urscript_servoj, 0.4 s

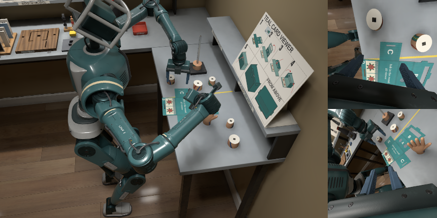R joints 87 71 -71 103 -41 81 -19, 403 -220 259, -9 78 -62, 78 -33 -53, 31. L joints 108 30 -112 108 -78 73 -33, 414 96 94, -1 0 -100, 96 -29 -1, 92. Torso joints 379. Base. Camera 135 -1083 1124, 12 68 -72, 99 -16 1
servoj([1.5117, 1.2467, -1.2314, 1.7994, -0.7209, 1.4215, -0.3339]) # right
rq_move(184) # right
servoj([1.8915, 0.5208, -1.9594, 1.8918, -1.3578, 1.2799, -0.5830]) # left
rq_move(42) # left
set_torso([0.379])
set_base([0.000, 0.000, 0.0000])

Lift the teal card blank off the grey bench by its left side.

servoj([1.4814, 1.2941, -1.2548, 1.6764, -0.5683, 1.4650, -0.1449]) # right
servoj([1.8414, 0.4523, -2.0039, 1.7705, -1.3689, 1.2212, -0.4512]) # left
set_torso([0.378])
